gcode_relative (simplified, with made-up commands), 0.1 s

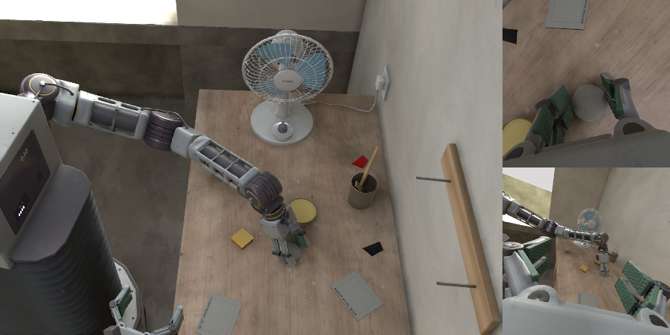R 553 -258 272, 15 99 -7, 99 -15 1, 112. L 814 80 28, 43 -15 -89, -34 -94 0, 60. Camera 849 -758 1424, -12 61 -78, 98 22 2

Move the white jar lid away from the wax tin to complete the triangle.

T2 G91 G1 X0.5 Y-1.2 Z3.4 A0.0 B0.0 C0.0 S54.7
